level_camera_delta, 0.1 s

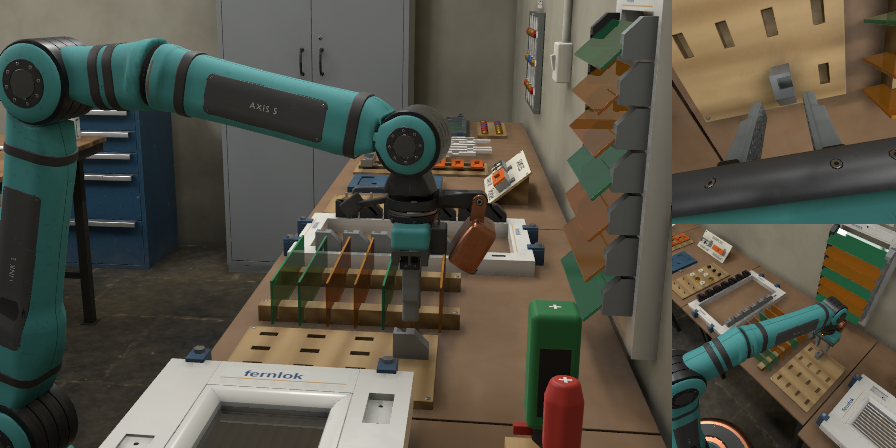R 98 398 1060, 0 100 0, 15 0 99, 38. Base. Camera 483, 0 26 97, 100 1 0

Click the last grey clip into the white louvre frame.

R500506500 B500500500
